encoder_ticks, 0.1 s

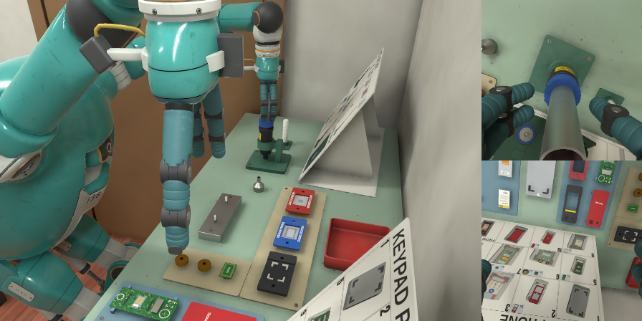R joints 165 35 98 53 52 111 30, 492 -490 357, 0 0 -100, 0 100 0, 126, tips 0 -75 146, 12 74 147, -12 74 147. L joints 134 68 -77 94 108 -99 -25, 542 173 157, 0 0 -100, -13 99 0, 50, tips 0 34 145, 12 -33 147, -12 -33 147. Torso joints 294. Base. Camera 563 -793 552, -8 87 -49, 100 9 -1
3928,2444,3164,2655,2635,3311,2387,126,0,-75,146,12,74,147,-12,74,147,3567,2818,1167,3118,3271,927,1766,50,0,34,145,12,-33,147,-12,-33,147,294,0,0,2048

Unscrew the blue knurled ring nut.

3928,2444,3164,2655,2635,3311,2387,126,0,-75,146,12,74,147,-12,74,147,3541,2822,1164,3139,3255,953,1774,51,0,34,145,12,-33,147,-12,-33,147,294,0,0,2048
